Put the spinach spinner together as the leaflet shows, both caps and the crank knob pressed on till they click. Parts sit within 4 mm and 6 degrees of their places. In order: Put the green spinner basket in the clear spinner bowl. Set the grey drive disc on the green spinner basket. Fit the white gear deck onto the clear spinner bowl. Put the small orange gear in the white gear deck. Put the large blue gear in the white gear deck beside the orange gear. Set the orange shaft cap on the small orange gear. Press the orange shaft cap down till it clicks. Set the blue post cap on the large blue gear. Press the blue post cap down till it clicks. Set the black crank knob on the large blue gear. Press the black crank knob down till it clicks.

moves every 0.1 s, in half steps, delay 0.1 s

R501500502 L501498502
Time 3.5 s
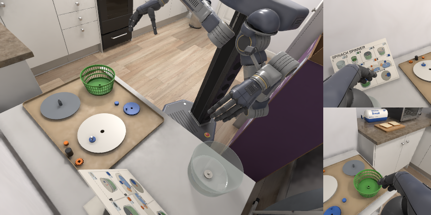C548 R494598452499586449401507513096t515488623i521606624m504606625r487607622l472604602e581586444 L567608353456590506560524576096t515512623i521394624m504394625r487393622l472396602e632640386

R498508508
R492522512500504500500
R485540521500506500500
R479558529500508500500
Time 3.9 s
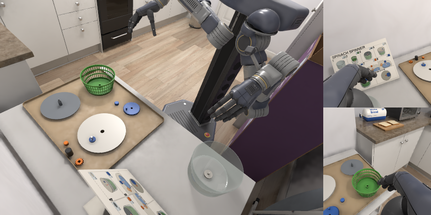C548 R492603454498586449401507515096t515488623i521606624m504606625r487607622l472604602e580589444 L567608353456590506560524576096t515512623i521394624m504394625r487393622l472396602e632639386

R473574536500512500500
R471584541500516500500e493550508
R472588546499518502500e496550513
R472590546499518502500e495552515
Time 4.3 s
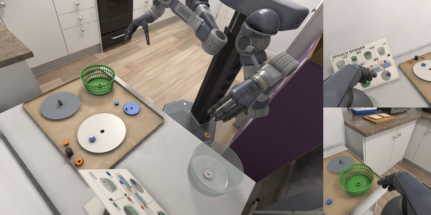C548 R486619461494586450403507524096t515488623i521606624m504606625r487607622l472604602e578597445 L567608353456590506560524576096t515512623i521394624m504394625r487393622l472396602e632639386

R475584543500516500500
R478572537500512500500
R485556531500508500500
R489540524500506500500
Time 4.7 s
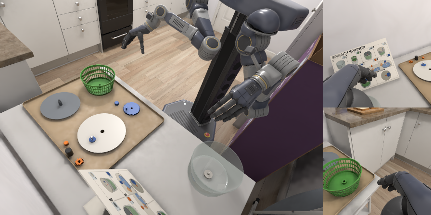C548 R480637470488586450406507534096t515488623i521606624m504606625r487607622l472604602e576608449 L567608353456590506560524576096t515512623i521394624m504394625r487393622l472396602e632639386

R494522513
hold
hold
R501498502
hold
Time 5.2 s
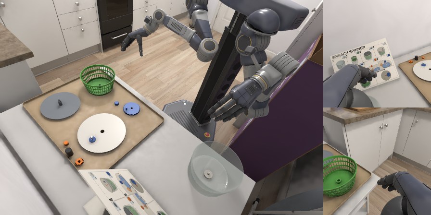C548 R479641472488586451407507535096t515488623i521606624m504606625r487607622l472604602e575611450 L567608353456590506560524576096t515512623i521394624m504394625r487393622l472396602e632640386

hold
R501498504
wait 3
Re503518509
Re506552529
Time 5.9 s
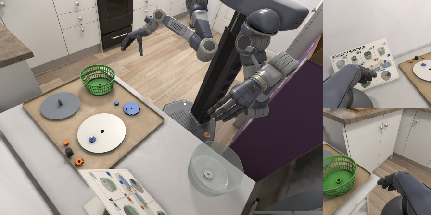C548 R479641472488586451407507536096t515488623i521606624m504606625r487607622l472604602e575611450 L567608353456590506560524576096t515512623i521394624m504394625r487393622l472396602e632640386

Re505572545
Re501576552
Re495572557
Re492568560
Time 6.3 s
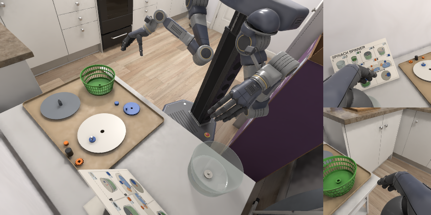C548 R479641472487586451407507536096t515488623i521606624m504606625r487607622l472604602e575625459 L567608353456590506560524576096t515512623i521394624m504394625r487393622l472396602e632639386

Re489562564
Re484558566
Re482552568
Re479546569
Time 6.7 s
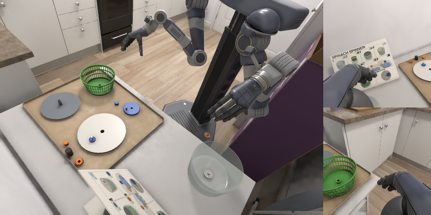C548 R479641472487586451407507536096t515488623i521606624m504606625r487607622l472604602e573639473 L567608353456590506560524576096t515512623i521394624m504394625r487393622l472396602e632639386

Re478540568
Re476534566
Re475528562
Re479522550
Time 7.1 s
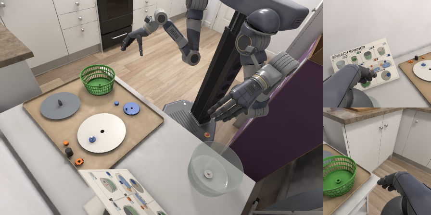C548 R479641472487586451407507536096t515488623i521606624m504606625r487607622l472604602e568648488 L567608353456590506560524576096t515512623i521394624m504394625r487393622l472396602e632639386

hold
hold
R502498501
hold
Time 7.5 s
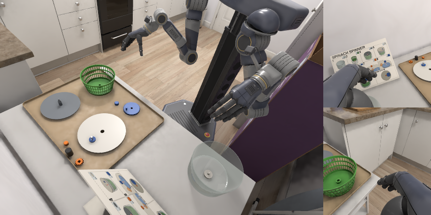C548 R479641472488586451407507536096t515488623i521606624m504606625r487607622l472604602e565650495 L567608353456590506560524576096t515512623i521394624m504394625r487393622l472396602e632640386

hold
B501499501
B504494504
B509487509
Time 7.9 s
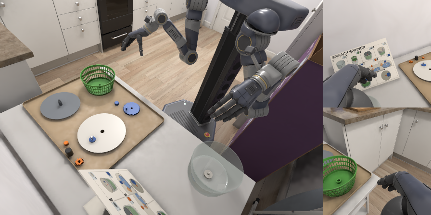C548 R479640472488586451407507535096t515488623i521606624m504606625r487607622l472604602e565650495 L567608353456590506560524576096t515512623i521394624m504394625r487393622l472396602e632640386

B515478514
B521470519
B526463524
B530458528
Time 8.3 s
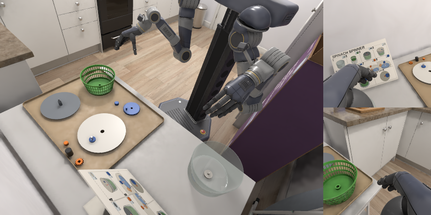C548 R468640472490586450405507531096t515488623i521606624m504606625r487607622l472604602e555650498 L562608358456590504556524579096t515512623i521394624m504394625r487393622l472396602e626639393

B533453531
B535450533
B537447535
B539446536
